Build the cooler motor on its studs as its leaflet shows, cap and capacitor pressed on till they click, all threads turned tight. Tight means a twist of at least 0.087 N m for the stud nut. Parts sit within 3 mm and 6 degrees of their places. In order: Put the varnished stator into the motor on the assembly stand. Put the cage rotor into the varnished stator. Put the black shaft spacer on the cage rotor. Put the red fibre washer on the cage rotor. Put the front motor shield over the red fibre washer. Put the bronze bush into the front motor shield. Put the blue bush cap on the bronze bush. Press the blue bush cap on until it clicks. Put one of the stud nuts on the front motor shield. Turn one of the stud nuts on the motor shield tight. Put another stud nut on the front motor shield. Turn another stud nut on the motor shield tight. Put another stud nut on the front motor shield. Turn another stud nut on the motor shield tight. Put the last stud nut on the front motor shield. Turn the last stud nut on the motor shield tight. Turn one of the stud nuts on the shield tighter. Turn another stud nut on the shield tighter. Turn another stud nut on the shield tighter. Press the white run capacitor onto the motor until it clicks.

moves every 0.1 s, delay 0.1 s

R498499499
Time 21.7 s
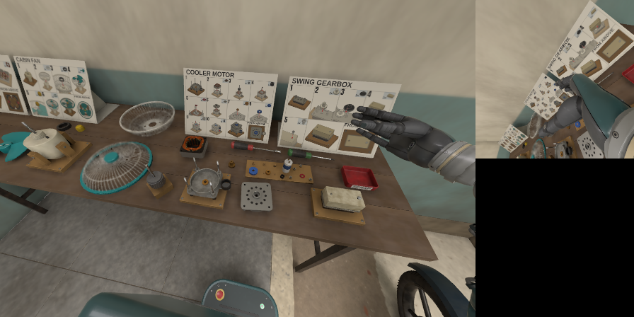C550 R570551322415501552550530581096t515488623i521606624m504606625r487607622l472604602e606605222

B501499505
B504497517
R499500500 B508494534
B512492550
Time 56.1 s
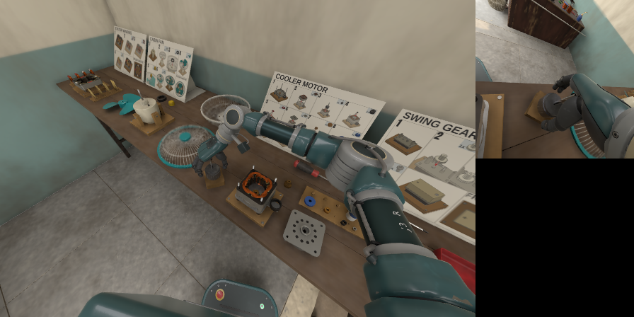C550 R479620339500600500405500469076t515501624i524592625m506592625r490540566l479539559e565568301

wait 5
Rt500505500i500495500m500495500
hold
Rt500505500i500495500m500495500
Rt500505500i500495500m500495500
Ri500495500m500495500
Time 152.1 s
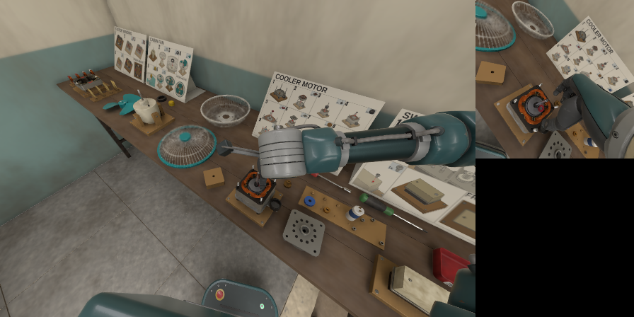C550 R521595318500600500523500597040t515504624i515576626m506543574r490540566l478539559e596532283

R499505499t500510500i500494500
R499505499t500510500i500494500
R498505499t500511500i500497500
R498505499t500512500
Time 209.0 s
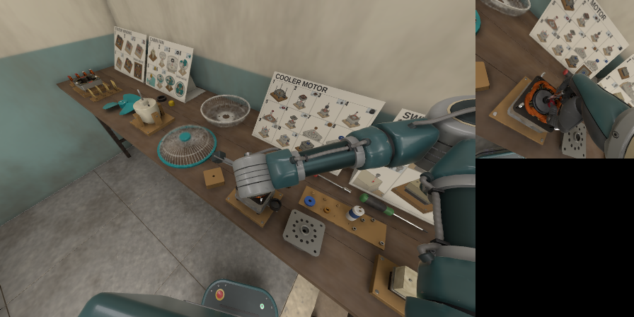C550 R521610316501600501556499583008t517530606i518564608m506544575r490540566l478539560e585540293

R499505499
R499502499500500500500
hold
hold
R499501499
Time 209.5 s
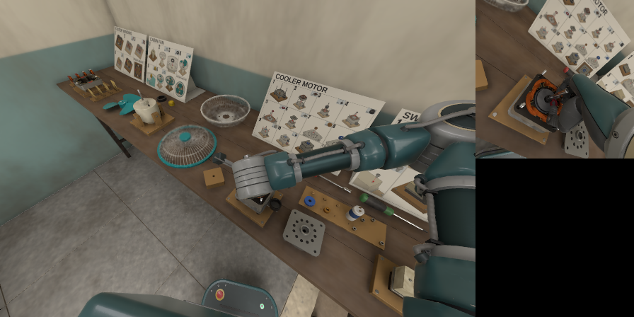C550 R521613316501600500558499582008t517530606i518564608m506544575r490540566l478539560e584541294

hold
R499502499
Ri499501500
hold
Rt500499501
Ri499501501
hold
Rt501499501
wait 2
R499495499
R498489499t500498501
R498485500501500500500t500499500e499489498
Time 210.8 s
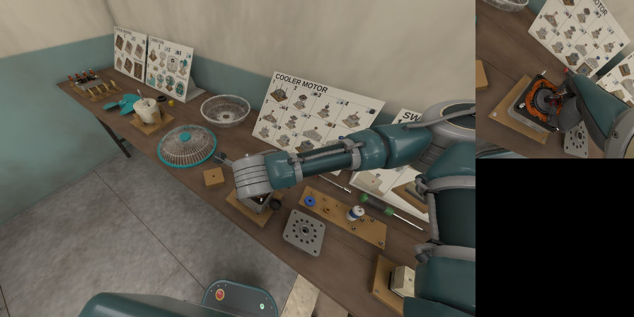C550 R521611316501600500558500582009t518530607i517565608m506544575r490540566l478539560e585541293

R498485500501500499500i500499500
R498488499501500499500t500501500
R498493499
R499497499
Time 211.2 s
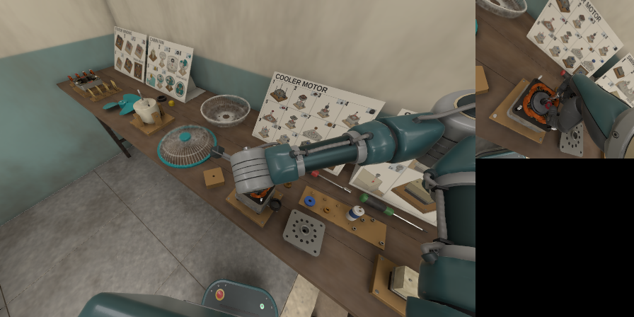C550 R520606316501600501558498582009t518529607i518564608m506544575r490540566l478539560e584537293

hold
R499499500
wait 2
Rt500497504i499504506
Rt500486513i497517514
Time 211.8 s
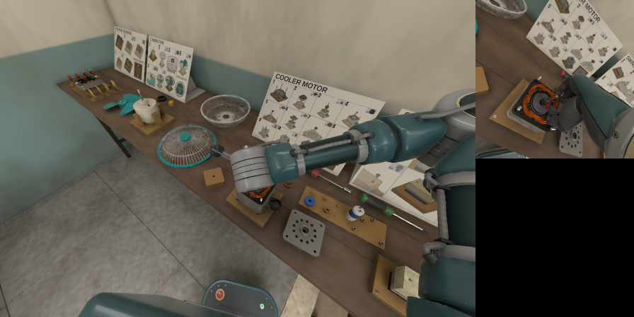C550 R520605316501600501558498582009t518530607i518564608m506544575r490540566l478539560e584537293

Rt500472517i497532516
Rt499468512i499535508
Rt499472503
Rt497484499i501509498
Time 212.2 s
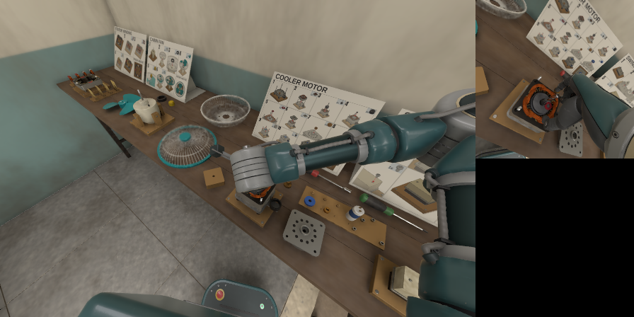C550 R520605316501600501558498582051t518504624i514597626m506544575r490540566l478539560e584537293

hold
hold
Rt500506501i500498501
Rt500512501i500492501
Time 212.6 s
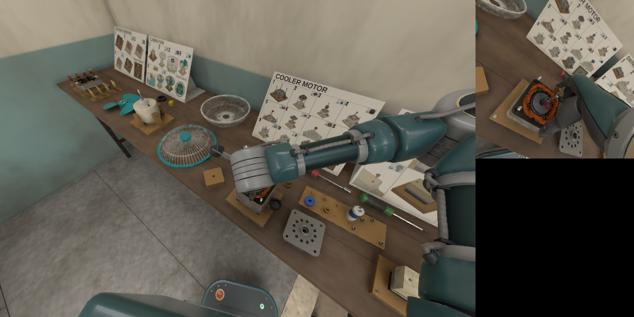C550 R520605316501600501558498582070t515488623i515604624m506544575r490540566l478539560e584537293

Rt500515501i500488501
Rt500513500i500487500
Rt500512500i500489500
Rt500513500i500488500
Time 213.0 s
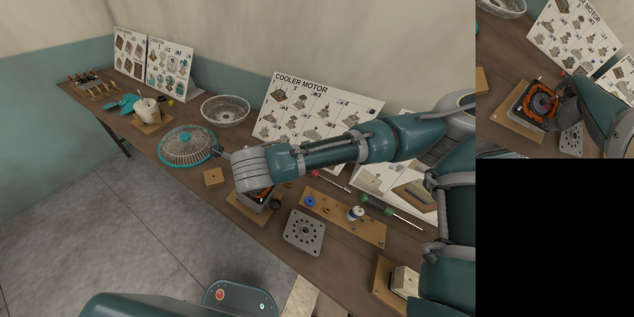C550 R520605316501600501558498582046t515505624i515590625m506544575r490540566l478539560e584537293

Rt500514500i500488500
Rt500512500i500488500
Rt500509500i500488500
Rt500508500i500488500
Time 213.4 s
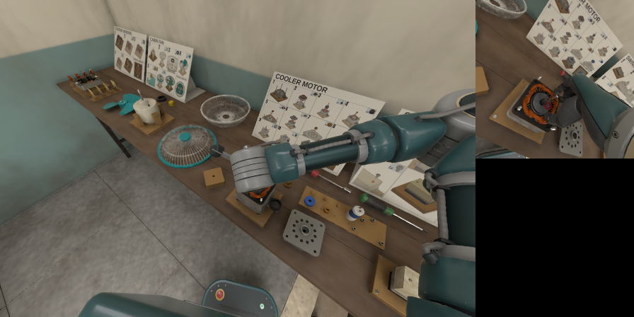C550 R520605316501600501558498582024t515520624i515575626m506544575r490540566l478539560e584537293

Rt500509500i500489500
Rt500508500i500494500
Rt500504500i500496500
Rt500500499
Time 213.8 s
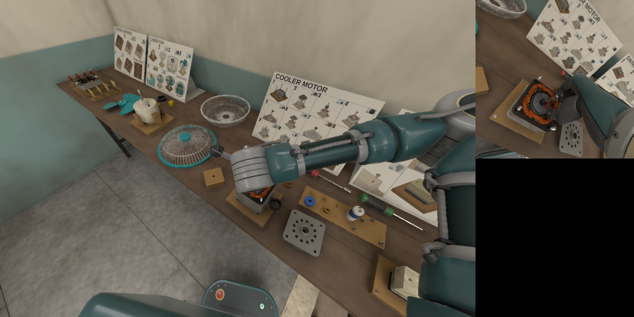C550 R520605316501600501558498582008t515530625i515563626m507544575r490540566l478539560e584537293

Rt500504498i501493498m500500498r500500499l500500499
Rt500502500i500499500m500500499r500499500l501500500
Rt500503500i501496499r500500499
Rt500506499i501493498m500500498r500500498l500500498
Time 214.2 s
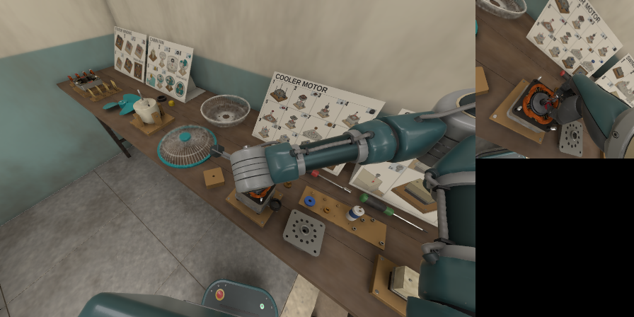C550 R520605316501600501558498582004t515533624i516559625m507544573r490540566l479539560e584537293

Rt500499500i500502500m500500501r500501500l499500500
R499500499t500498501i499505501r500500501l500500501
R499503499
R499506499l501500500
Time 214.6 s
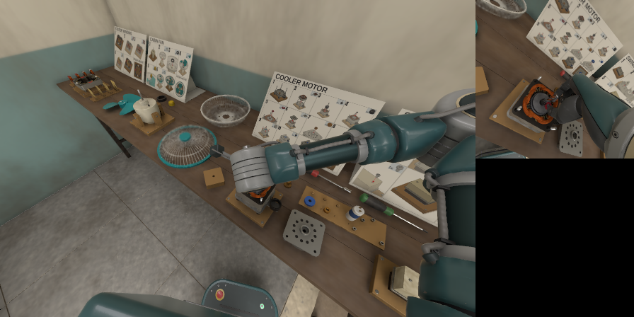C550 R520606316501600501558498582004t515533624i516560625m507544574r490540566l478539560e584537293

R498506499
R498505499
R499504499
R499503499
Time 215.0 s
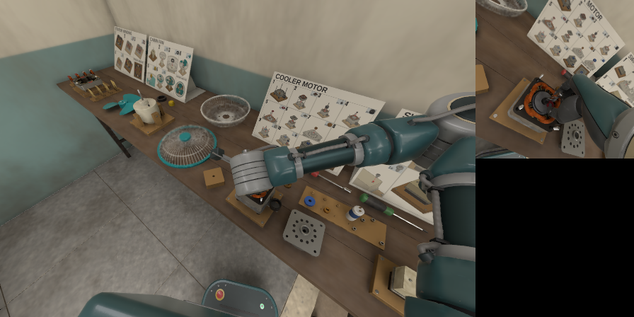C550 R520608316501600501558498582005t515532625i515561625m507544574r490540566l479539559e584538293

hold
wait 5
R499501500
R499502500
hold
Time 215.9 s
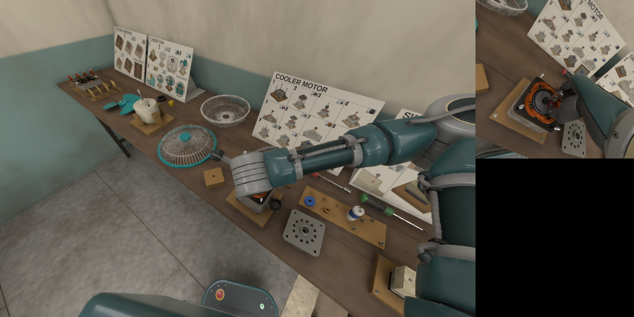C550 R520609316501600501558498582005t515532625i515561625m507544574r490540566l479539559e584539293

hold
R499502499
R499503499
hold
hold
hold
R499504499
hold
Rt500499500
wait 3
Ri500501500
hold
Ri499502501
hold
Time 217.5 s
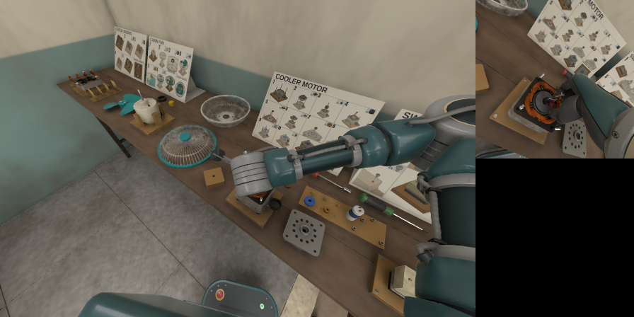C550 R520609317501600502558498582005t515532624i515561625m507544574r490540566l479539559e584539294

Ri500502501
hold
Rt500502500i500498500
R499505499t500504500i500495500
hold
Rt501505500i501494500
Rt500504500i501493499
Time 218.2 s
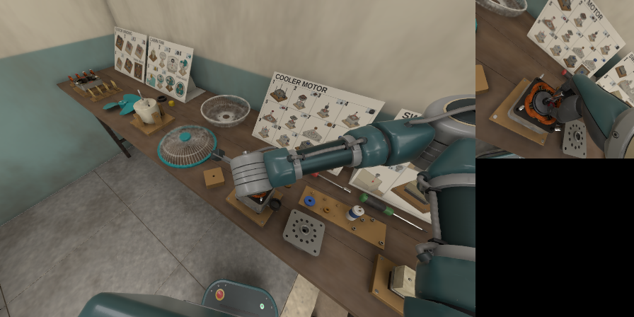C550 R520609317501600502558498582003t515534624i516559626m507544574r490540566l479539559e584539294

Rt500504500i501493499
Rt500504500
Rt500505500
Rt500505500i500498499
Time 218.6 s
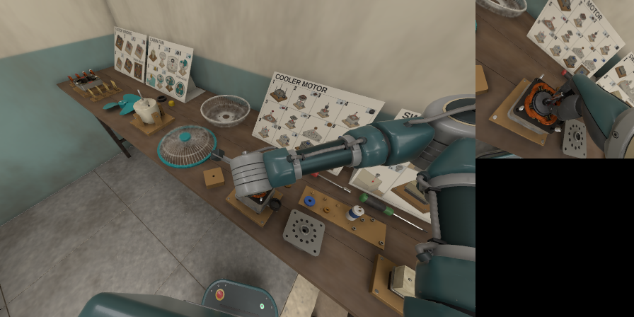C550 R520609317501600502558497582000t515538625i516555626m507544574r490540566l479539559e584539294

Rt501505498i502492497m500500499r500500499
Rt501510496i502486495m500500497r500500497l500500498
Rt502514494i503481493
Rm500500497r500500497l501500497
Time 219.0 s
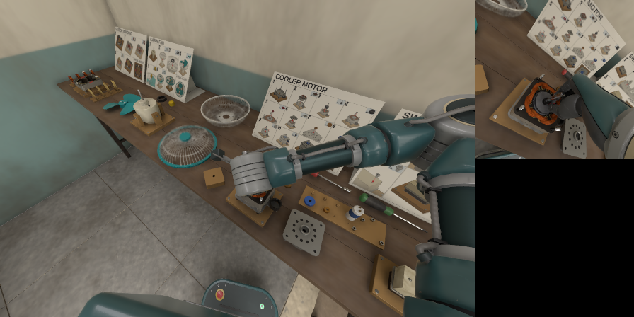C550 R520609317501600502558498582000t515539625i516555626m507544573r490540565l479539559e584539294

Rm500500497r500500497
R499506497m500500497r500500497l501501497
hold
Rm500500497r500500497l500500498
Rm500500497l500500498
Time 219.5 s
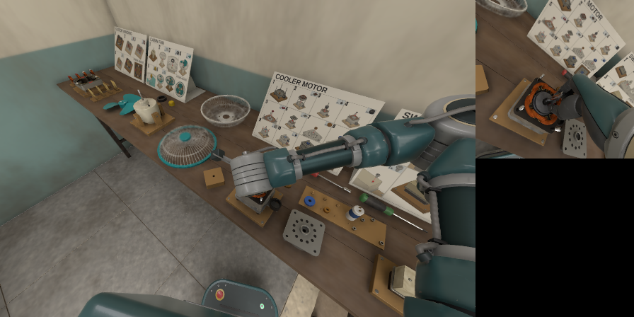C550 R520609317501600502558497582000t515539625i516555626m507544569r490540561l479540555e584539294

hold
Rm500500497r500501498l500501498
hold
hold
